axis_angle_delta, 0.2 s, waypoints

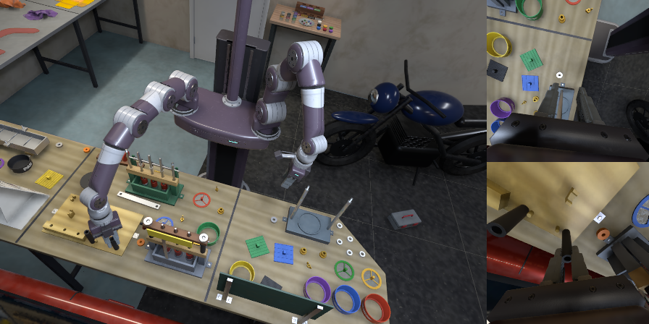R 638 -236 81, 19 18 -97, -71 70 -1, 18. L 287 320 273, -1 -17 -99, -100 -1 1, 36. Base. Camera 976 208 1132, -64 -6 -77, -25 96 13

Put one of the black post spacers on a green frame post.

right position: 0.0 0.1 0.6; rotation: 0.02 -0.99 -0.14 0.1; gripper: 0.0
left position: 0.0 0.0 0.0
base: 0.0 0.0 0.0
